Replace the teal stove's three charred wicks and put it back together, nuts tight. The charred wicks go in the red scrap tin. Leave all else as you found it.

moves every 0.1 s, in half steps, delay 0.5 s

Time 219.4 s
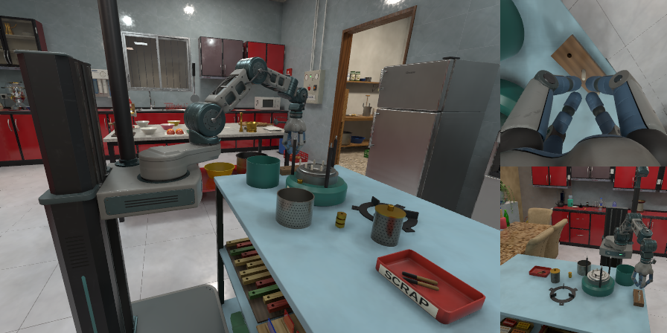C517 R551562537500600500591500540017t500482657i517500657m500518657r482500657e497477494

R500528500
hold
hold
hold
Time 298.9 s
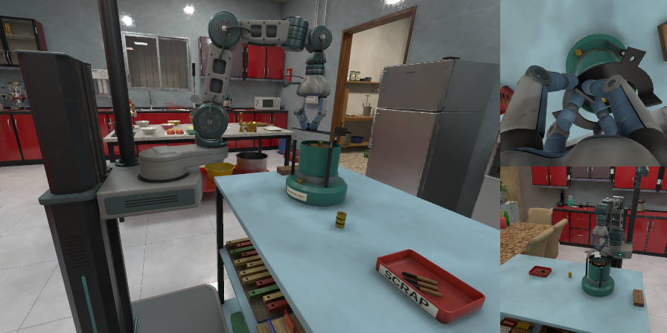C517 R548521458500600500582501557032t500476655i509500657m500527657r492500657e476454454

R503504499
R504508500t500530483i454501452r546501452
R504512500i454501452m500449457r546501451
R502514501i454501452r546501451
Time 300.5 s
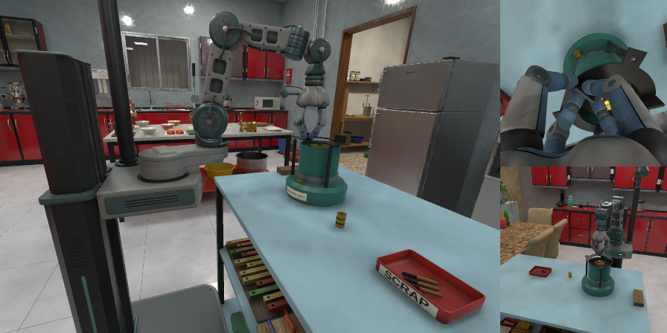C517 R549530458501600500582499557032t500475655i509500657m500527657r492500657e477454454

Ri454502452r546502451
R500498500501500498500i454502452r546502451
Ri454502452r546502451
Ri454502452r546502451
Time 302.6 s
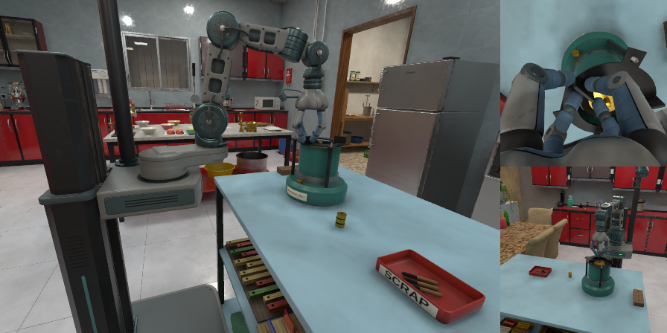C517 R549532458503600502582496557055t500463656i525500657m500537657r476500657e476454454

hold
hold
hold
hold
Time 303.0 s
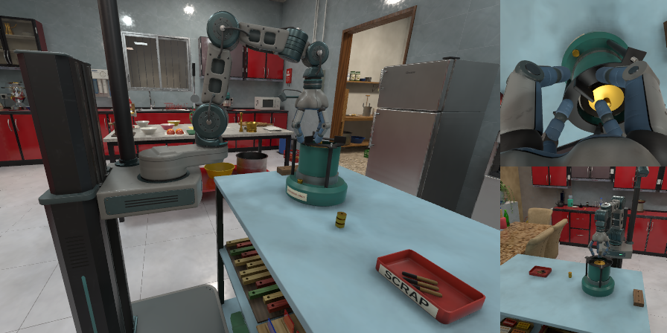C517 R549532458503600502582496557057t500462657i538500657m500538657r462500657e476454454

R500500500499500502500
R502502501498500505500
R501502503497500507500
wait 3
R501492498
R502480496
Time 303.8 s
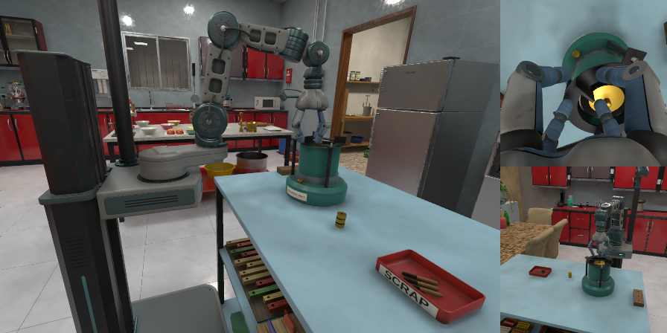C517 R549532458501600501582499557056t500462657i538500657m500537657r462500657e478454454

R503460493500496500500
R505446485500492500500
R511452466500484500500
R517470442500476500500t500505500i495500500m500495500r504500500
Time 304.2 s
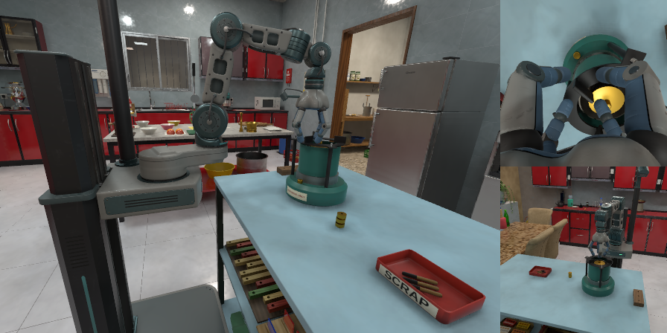C517 R549532458500600500582500557056t500462657i538500657m500537657r462500657e478454454

R525492419500464500500i491500500m500491500
R529508406500452500500t500505500i496500500m500496500r504500500
R530530404500446500500t500505500i496500500m500496500r504500500
R528550408500444500500t500504500i497500500m500497500r504500500
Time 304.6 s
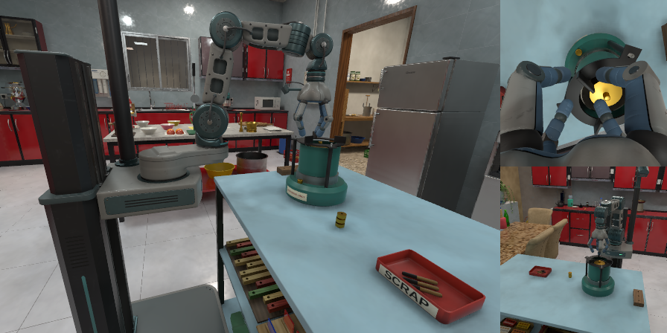C517 R549523456500600500580500560056t500462657i538500657m500537657r462500657e478454452

R526566417500446500500t500503500r504500500
R522576427498448499500t500503499i497500499m500497499r504500499
R519588438499450497500t500511496i485500494m500485494r515500494
R517594446499450497500t500503499i496500499m500496499r504500499
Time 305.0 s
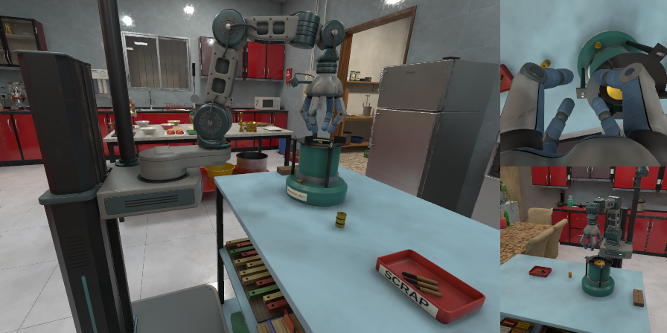C517 R555522439500600500560500580045t500468657i532500657m500531657r466500657e484454443

R515596452500452500500t500507498i488500496m500488496r511500496
R513596456500456500500t500494502i507500503m500508503r494500503
R512588464499462497500t500494502m500508503
R509574469499468497500
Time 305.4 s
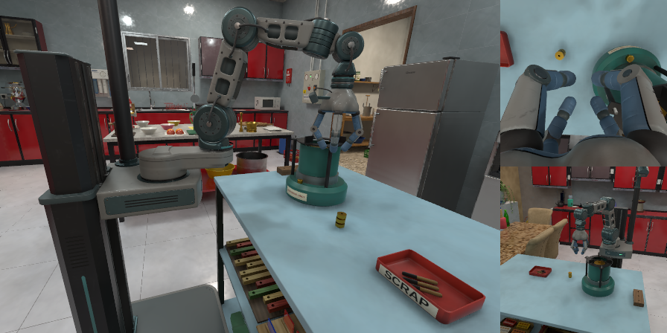C517 R560537422499600500525500597036t500472657i528500657m500528657r471500657e492457435

R505550478499476497500
R504530486498486499500i502500501r498500501
R502514495498494499500
hold
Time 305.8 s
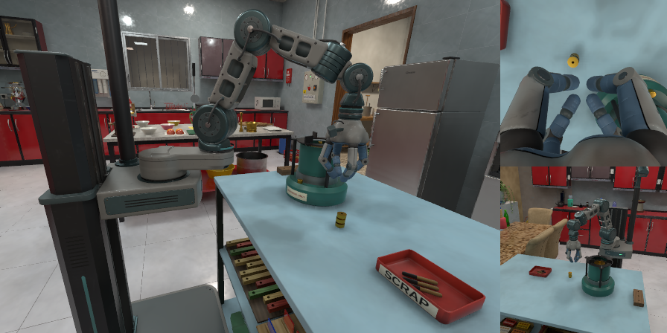C517 R564557412499600501492499600027t500476656i522500655m500522655r477500655e502461427

R500500500
hold
hold
R500508500
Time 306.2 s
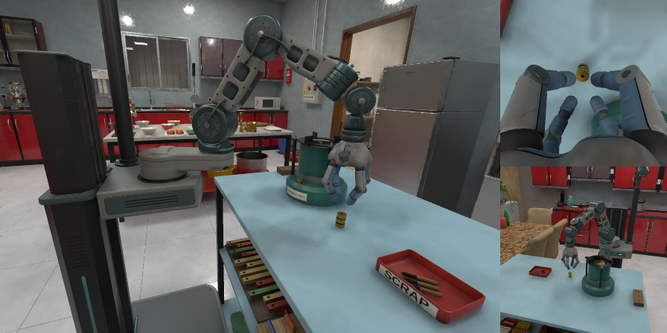C517 R565566408500600500477500597037t500472657i528500657m500528657r472500657e506463424

R500518500
R500534500
R500546500
R500548500
R500542500
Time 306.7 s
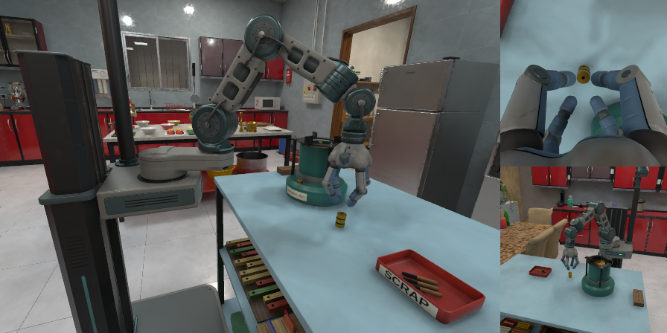C517 R565566408500600500477500597037t500472657i528500657m500528657r472500657e506463424

R500532500
R500520500
R500510500
hold
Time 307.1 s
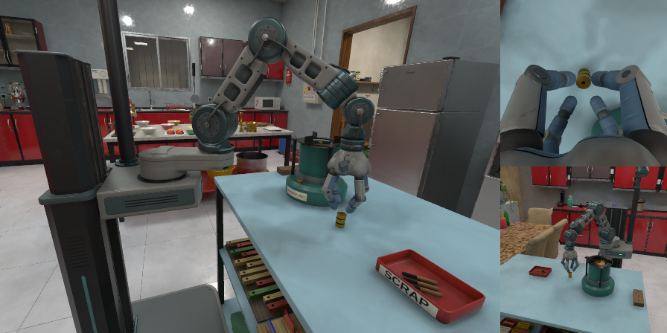C517 R565574408500600500477500597038t500472657i528500657m500528657r472500657e510466423

hold
Rt500504500i495500500m500496500r505500500
hold
Rt500504500i495500500m500496500r505500500
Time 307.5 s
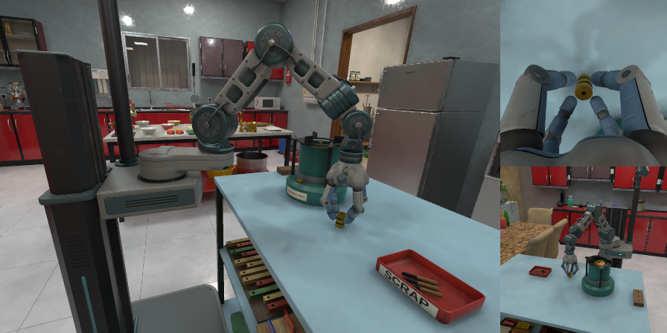C517 R565580408500600500477500597038t500472657i528500657m500528657r472500657e512468423

Rt500504500i495500500m500496500r505500500
Rt500504500i495500500m500496500r505500500
Rt500505500i495500500m500496500r505500500
Rt500505500i500500499m500498500r500500499
Rt500501499i496500498m500497499r505500498
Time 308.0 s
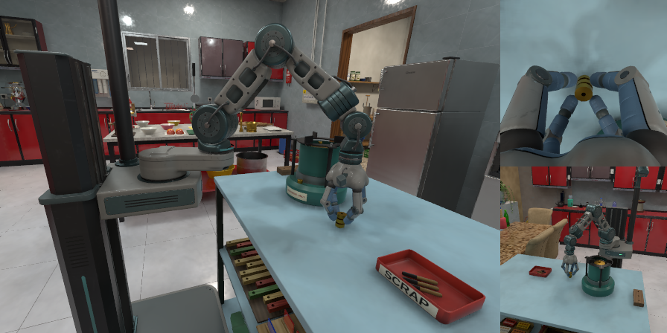C517 R565580408500600500477500597031t500475657i525500657m500525657r475500658e512468423

Rt500504497i491500495m500492496r510500495
Rt500506496i486500494m500487494r514500494
Rt500507497
hold
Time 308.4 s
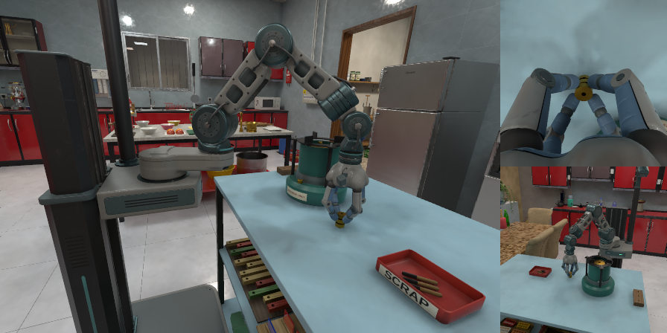C517 R565580408500600500477500597024t500479658i521500658m500522658r478500658e512468423

hold
R500488500t500505498i489500495m500490495r511500495
R501474503500498500500
R505450509500492500500i490500496
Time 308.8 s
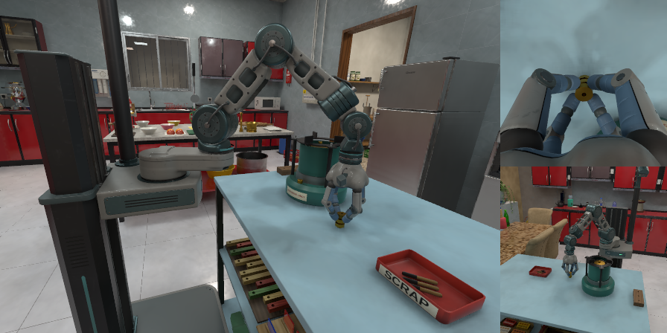C517 R565580408500600500477500597022t500480656i520500657m500521657r480500657e512468423

R508430517500484500500t500504498m500491496r510500496e473480521
R514410528502476501500e470478528
R518398539502468501500e471478526
R521394542500464500500
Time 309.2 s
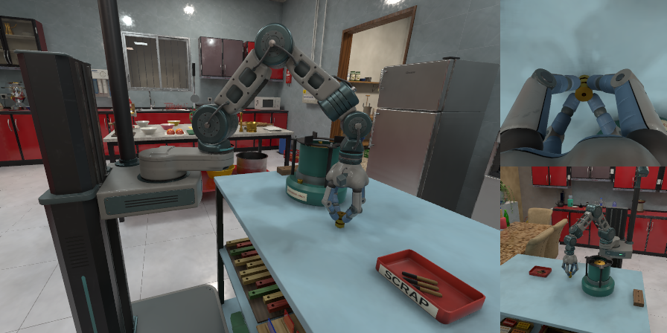C517 R565579408500600500477500597022t500480657i520500657m500521657r480500657e511467423

R522396545500462500500
R523398552499462502500
R522404558499460502500
R524414570502458501500
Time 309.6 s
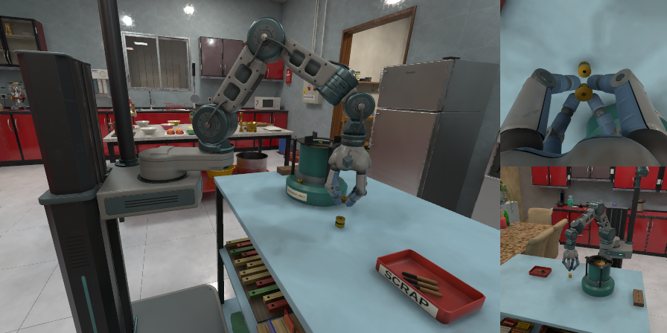C517 R567563413500600500464500593022t500480657i520500657m500521657r480500657e505462428

R523422581502458501500
R522436593500458500500
R522450602500456500500
R522466608500456500500
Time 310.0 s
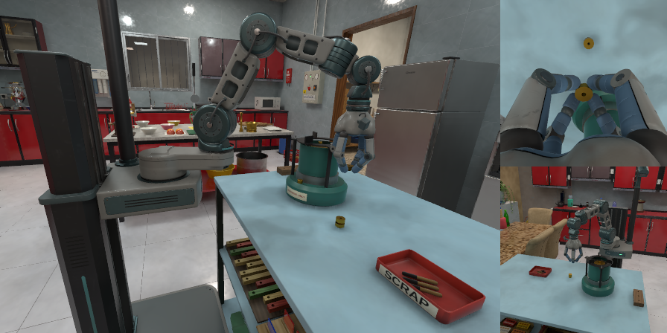C517 R572541423500600499440501580022t500480657i520500657m500521657r480500657e501460432

R518478611500460500500
R516490615500462500500
R515496612500464500500
R514502601500468500500
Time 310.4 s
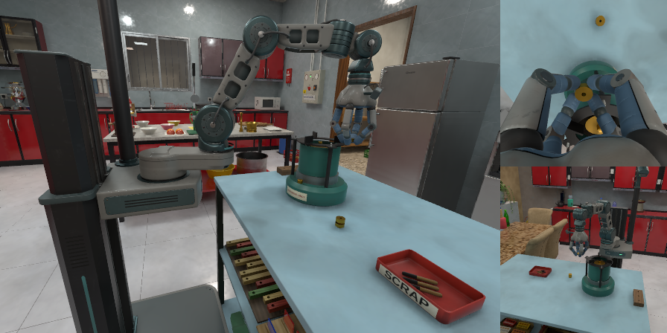C517 R576526440500600500419500558022t500480657i520500657m500521657r480500657e504462439

R512502586500472500500
R507502562500480500500
R504500539500488500500
R504500515
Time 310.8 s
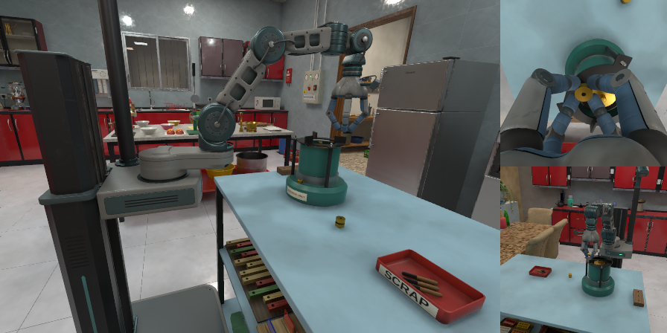C517 R579522463500600500405500532022t500480657i520500657m500521657r480500657e510467449

R502500505
hold
hold
hold
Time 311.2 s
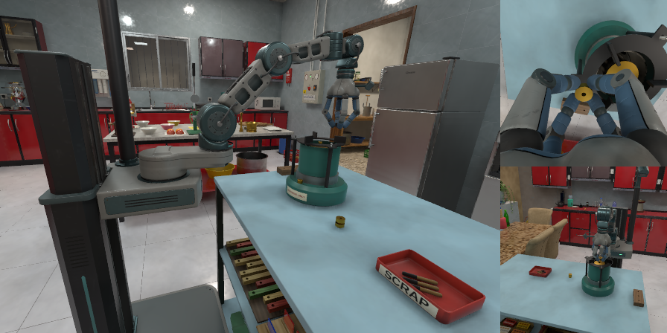C517 R581522480500600499401500515022t500480657i520500657m500521657r480500657e515473457

R500508500t500507497i485501493m500486494r515501493
R500516500t500511495i479501489m500480490r521501489
R499528502m500480489
R499534502i479501489r521501489
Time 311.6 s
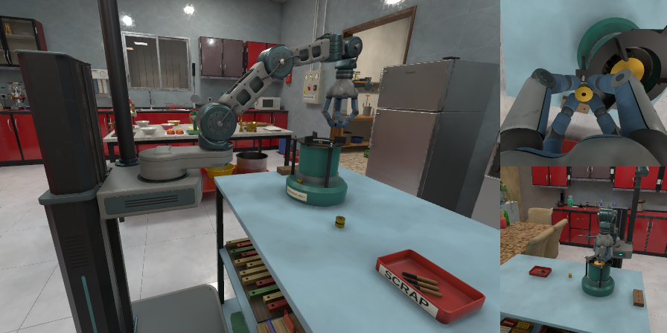C517 R581522481500600499401500514022t500480657i520500657m500521657r480500657e515473458

R500532500i479501489r521501489
R500522500i479501489r521501489e498500484
R500514500501500498500i479501489r521501489
R499510497
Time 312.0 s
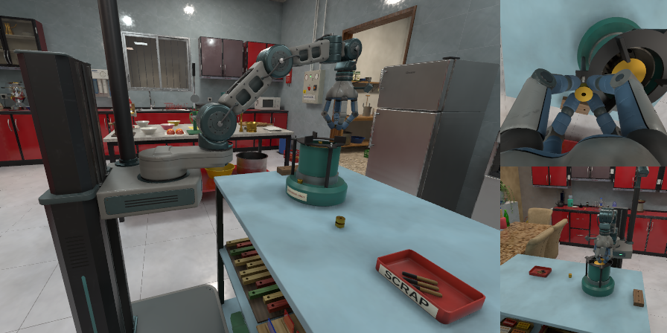C517 R581525481500600500401500514020t500480656i520500657m500520657r480500657e515473457

R500506500
hold
hold
hold
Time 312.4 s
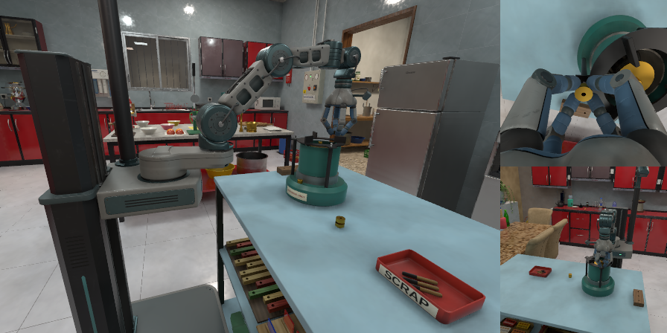C517 R581531481500600500401500514020t500480656i520500657m500520656r480500657e514472455

hold
R500504500
R500506500
R500506500
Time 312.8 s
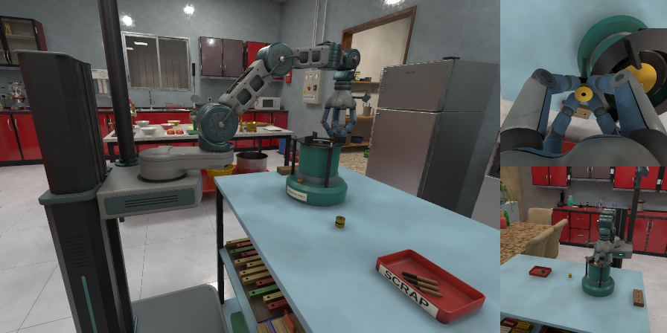C517 R581531481500600500401500514020t500480656i520500657m500520656r480500657e514472455

R500506500500502500500
R500504500500514500500
R500502500500532500500
R500502500500560500500e503502499
R500502500500584500500
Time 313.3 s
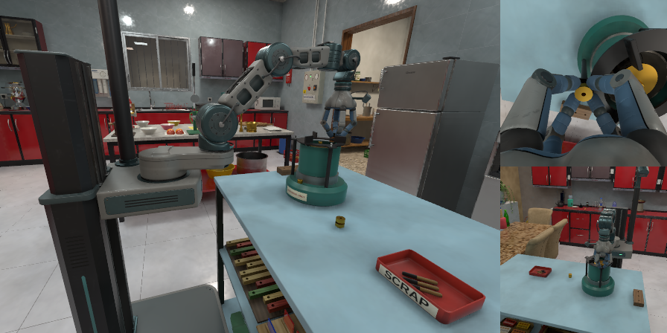C517 R581532481500600500401500514020t500481656i520500657m500520656r480500657e514472455

R500502500500602500500
R500502500500612500500e503502499
R500502500500614500500
R500500500502614501500
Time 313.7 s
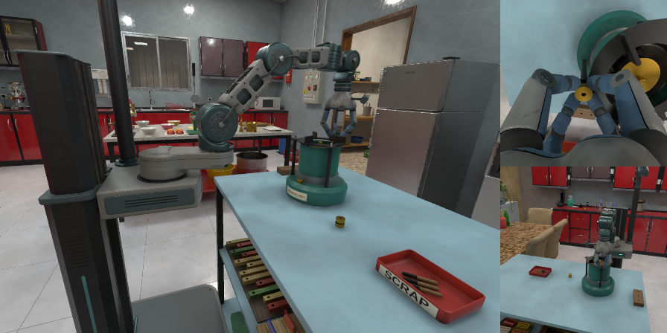C517 R581533481500600500407500536020t500481656i519500657m500520656r480500657e514472455

R502500501502616501500
R502500501500616500500e503504499
R502500501500616500500
R502500501500616500500
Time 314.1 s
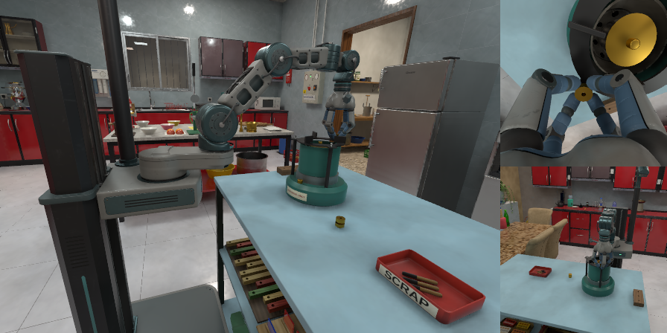C517 R581533481500600500458500591020t500481656i519500657m500520656r480500657e514472455

R502500501501616498500
R503500499501616498500
R503500499501616498500
R503500499502616501500e497496512
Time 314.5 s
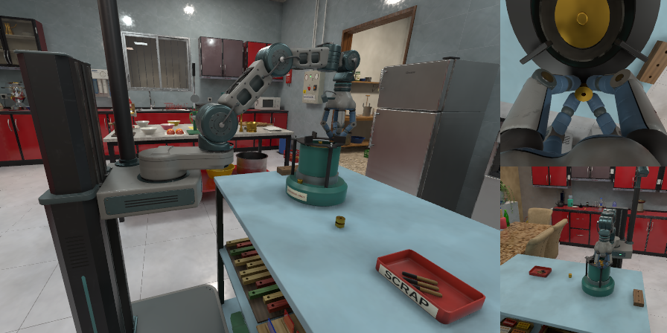C517 R581533481500600500538500592020t500481656i519500657m500520656r480500657e514473455

R503500499502616501500
R500500500500616500500i480501489m500483491r521501488
R497500501500616500500
R500500500500616500500
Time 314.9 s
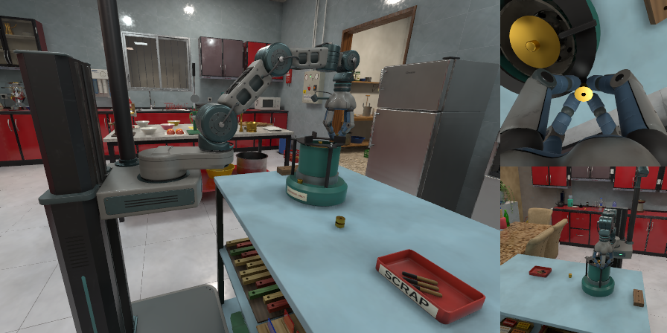C517 R581533481500600500594500534020t500481656i519500657m500520656r480500657e514472456

R500500500500616500500
R500500500500616500500
R500500500501616498500e495500506
R500500500501616498500
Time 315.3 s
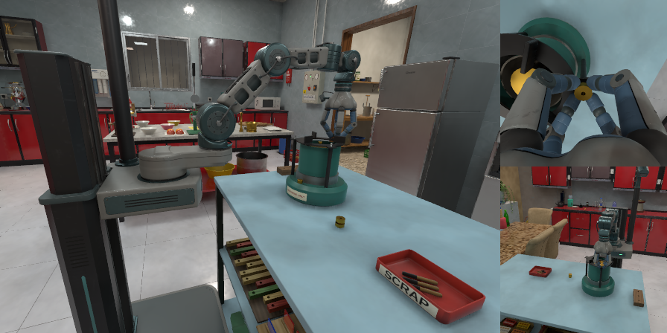C517 R581533481500600500589500454020t500480657i519500657m500518656r481500657e513472459

R502500501500616500500t500512494i479500489m501484492r520500489
R502500501500614500500e499502506
R502500501500606500500
R500500500501592498500t500509496i484500492m501488494r515500492
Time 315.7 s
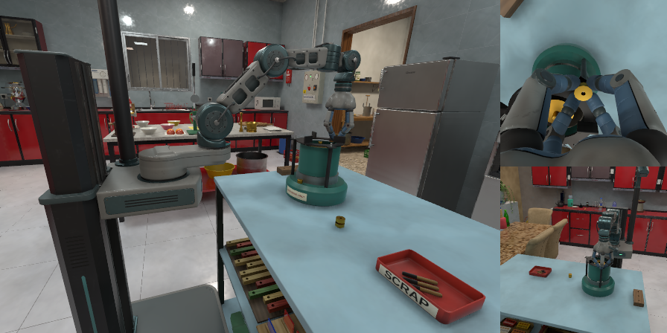C517 R581533481500600500526500403020t500480657i519500657m500518656r481500657e512472462

R500500500500570500500t500503499i494500498m500496498r505500498
R500500500500546500500t500499500i501500500m500501500r499500500
R500500500500522500500t500497500i503500500m500503500r497500500
Rt500496500i505500500m500504500r496500500
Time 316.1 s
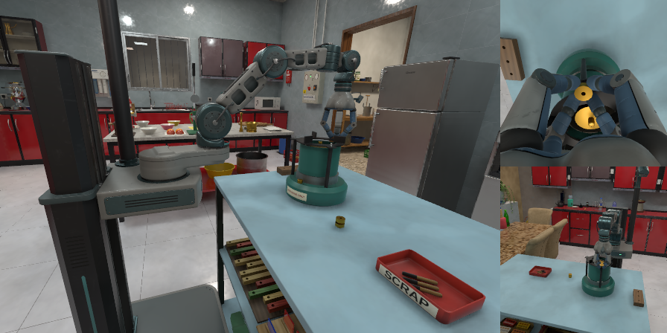C517 R581533481500600500449500414020t500480656i519500657m500519656r481500657e512473463

hold
R500500500500500500500i504500500r496500500
Rt500498500m500503501
R500498500500492500500
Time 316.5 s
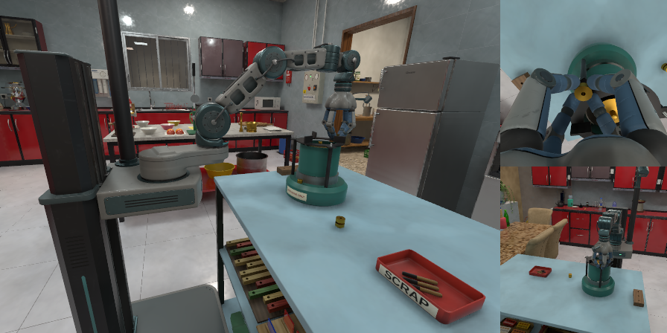C517 R581533481500600500421500438024t500478657i521500658m500521656r479500657e511473464

R500496500500476500500m500503501
R500496500500454500500r499500500
R501498498500428500500
R501498498500406500500
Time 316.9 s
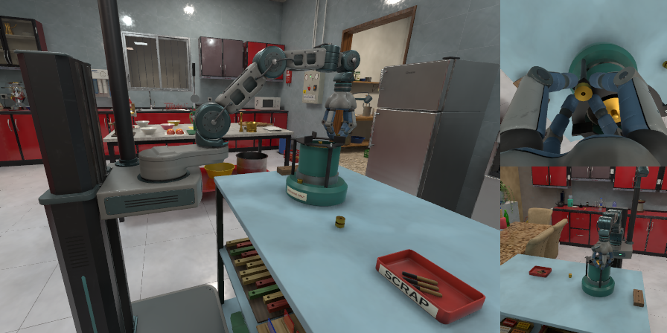C517 R581533481500600500421500439030t500475657i526500658m500524656r475500657e511473464

R500500500500394500500t500499501
R500500500500388500500e499494487
R498502499498386499500
R499500497500384500500
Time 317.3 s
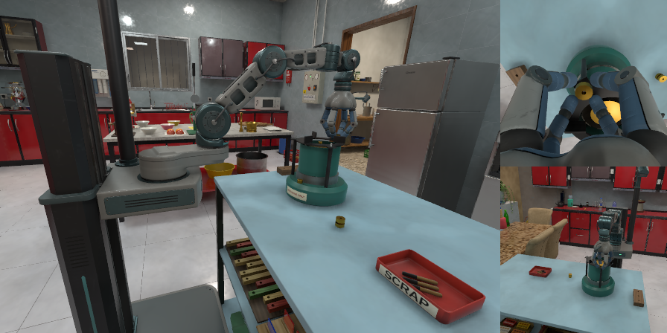C517 R581532481500600500444500417034t500474657i526500658m500526657r474500657e512473463

R500498500500384500500
R500500500500384500500
R500500500500384500500
R500500500500384500500
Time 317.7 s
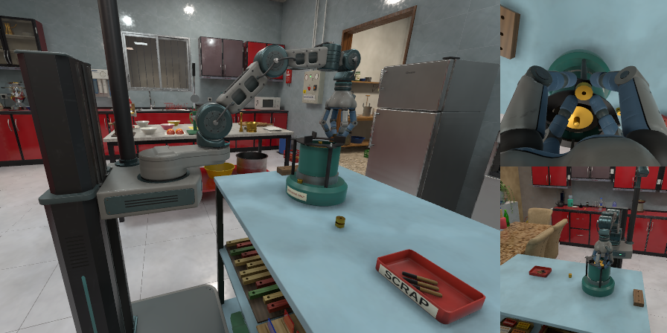C517 R581532481500600500519500402035t500473658i527500658m500527657r473500657e512472461

R500500500500386500500
R500502500500386500500
R498500499498384499500
R498500499498384499500
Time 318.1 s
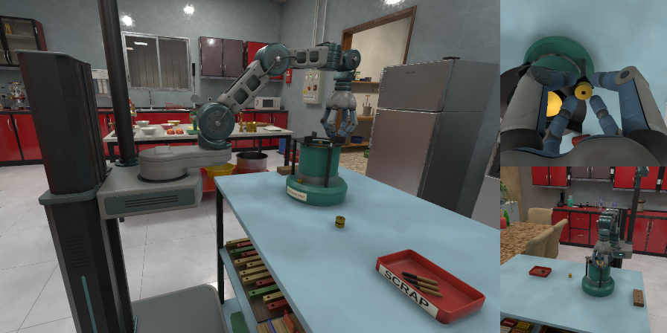C517 R581532481500600500585500448035t500473658i527500658m500527657r473500657e513472459

R500500500498386499500
R500500500500386500500
R500500500500384500500e503504493
R500500500500384500500
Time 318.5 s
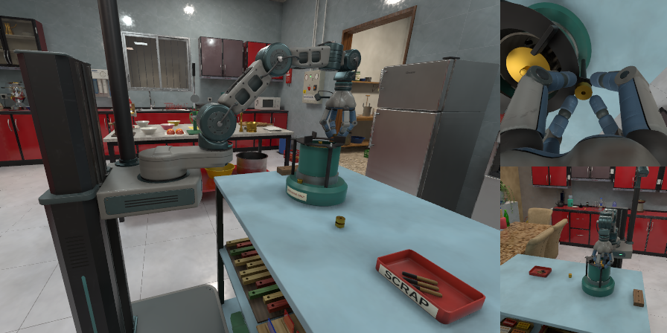C517 R581532481500600500596500528035t500473658i527500658m500527657r473500657e514472456

R499500502500384500500e502504495
R500500500500386500500e501504494
R501500498500390500500
R500500500500390500500
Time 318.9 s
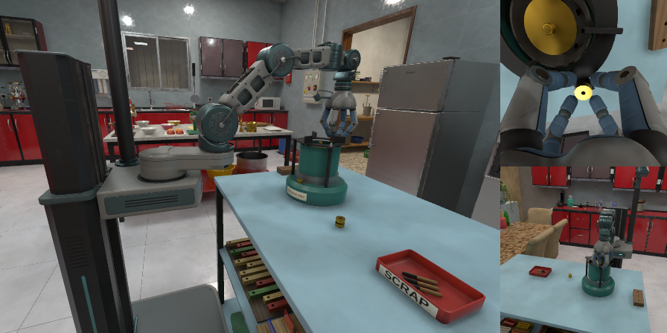C517 R581532481500600500545500589035t500473658i527500658m500527657r473500657e515473454

R501500498501388498500
R498502499500390500500
R498502499500398500500
R498502504500416500500t500506500i495500500m500495500r505500500
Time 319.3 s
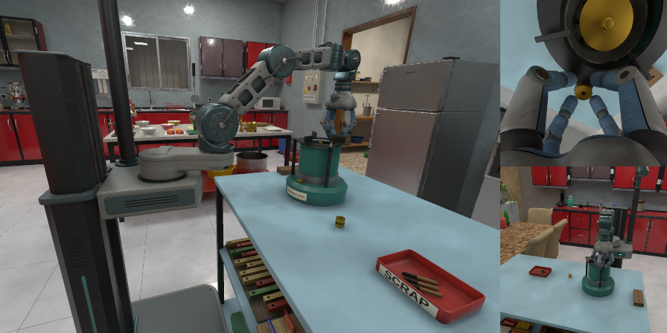C517 R581532481500600500465500594035t500473658i527500658m500527657r473500657e516474452

R500500500500442500500
R499500497500466500500t500506500i495500500m500495500
R500500500t500506500i495500500m500495500r505500500
Rt500501499i495500500m500495500r505500500
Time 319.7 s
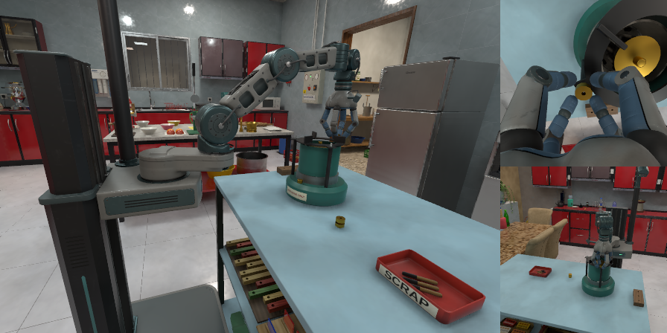C517 R581532481500600500409500542035t500473658i527500658m500527657r473500657e519476450

Ri495500500m500499500r501500500
R500500500500500500500t500506497i493500497m500493497r506500497
Rt500513495i486500492m500486493r514500493
R500500500500502500500t500516493i480500488m500479489r521500489
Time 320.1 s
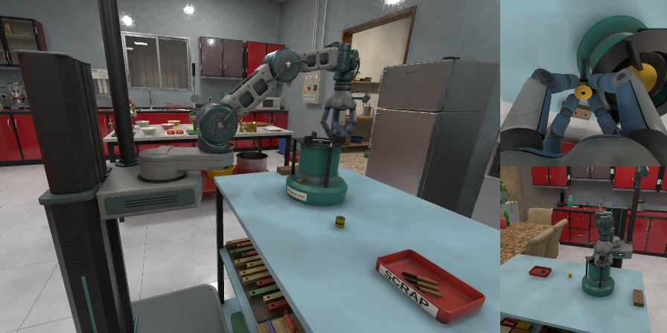C517 R581532481500600500401500514023t500479658i521500658m500521657r478500657e519477450

R499500502500514500500t500517492i476500486m500475486r524500486
R499500502500530500500t500517491i475500485m500475485r525500485
R499500502500556500500t500518491m500474485r525500485
R500500500500582500500i474500484m500474484r525500485
R500500500500600500500t500520489i472500482m500472482r528500483
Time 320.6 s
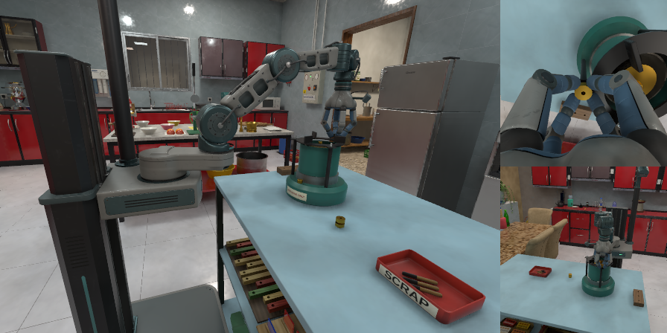C517 R582532481500600500401500514020t500481657i519500657m500520657r480500657e519477451

R500500500500610500500e491504496
R500500500501614498500e489504500
R499500502501616498500t500519490e489496515
R501500503500616500500
